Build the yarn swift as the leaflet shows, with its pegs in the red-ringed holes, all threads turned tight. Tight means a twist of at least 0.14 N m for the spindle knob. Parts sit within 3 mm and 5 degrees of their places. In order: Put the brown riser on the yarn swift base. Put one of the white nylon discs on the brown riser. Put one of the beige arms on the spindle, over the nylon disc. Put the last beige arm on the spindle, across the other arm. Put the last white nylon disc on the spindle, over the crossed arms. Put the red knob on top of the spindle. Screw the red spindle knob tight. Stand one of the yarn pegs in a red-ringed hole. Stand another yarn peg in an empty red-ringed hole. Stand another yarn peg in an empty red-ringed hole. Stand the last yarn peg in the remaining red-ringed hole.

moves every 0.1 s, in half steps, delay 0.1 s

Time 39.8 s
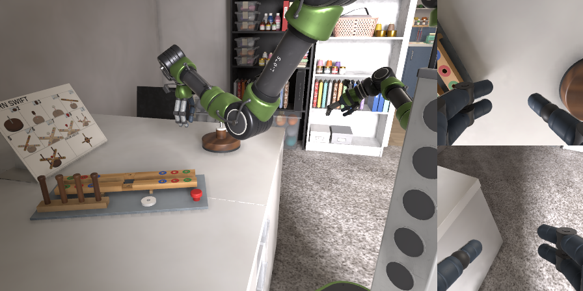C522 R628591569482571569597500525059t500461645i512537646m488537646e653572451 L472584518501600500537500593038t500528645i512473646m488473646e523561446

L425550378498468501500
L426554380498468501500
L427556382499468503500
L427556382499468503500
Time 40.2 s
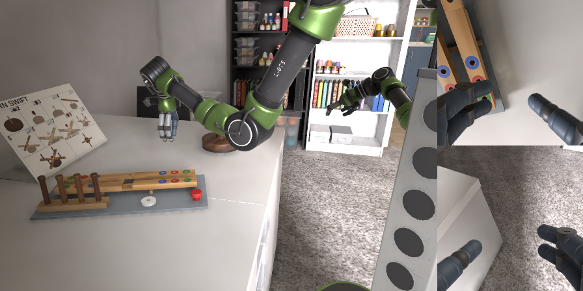C522 R628591569482571569597500525059t500461645i512537646m488537646e653572451 L459592500501600500520500598038t500528645i512473646m488473646e523564437

L427558382501468502500
L429556383501470502500
L433554388501472502500
L444546405498476501500
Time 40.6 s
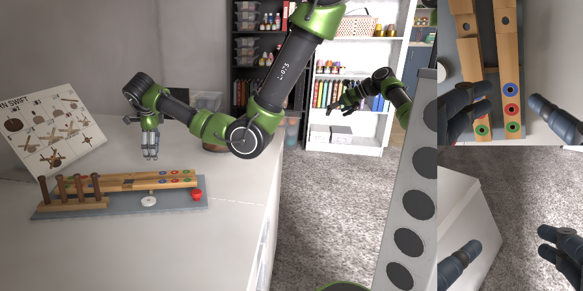C522 R628591569482571569597500525059t500461645i512537646m488537646e653572451 L447601482500600500503499600038t500528645i512473646m488473646e523565429

L455534427498480501500
R502500499 L473520452
L487510475
hold
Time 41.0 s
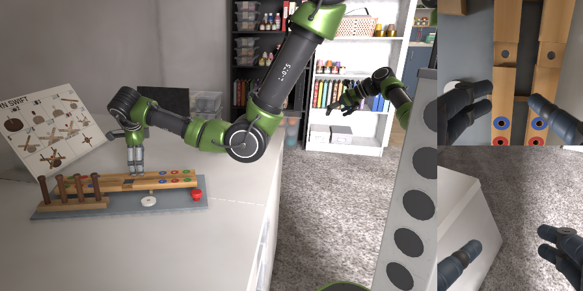C522 R628591569482571569597500525059t500461645i512537646m488537646e653572451 L439607469501600500492500600038t500528645i512473646m488473646e521565425

hold
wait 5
L504498501
hold
hold
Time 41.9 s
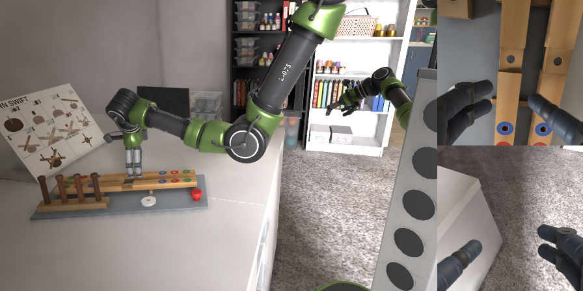C522 R628591569482571569597500525059t500461645i512537646m488537646e653572451 L438608468500600500491500600038t500528645i512473646m488473646e521565425

hold
L501518497500498500500
L502540495
L502556495
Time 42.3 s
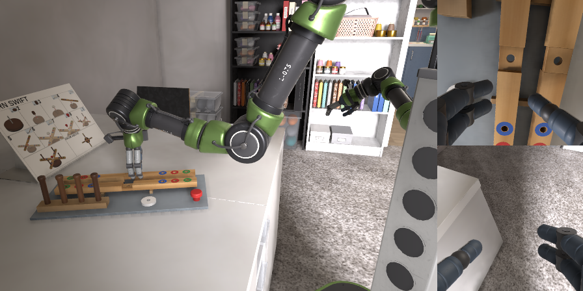C522 R628591569482571569597500525059t500461645i512537646m488537646e653572451 L438609468500600500490500600038t500528645i512473646m488473646e522566425

L502556495
L503540497
hold
hold
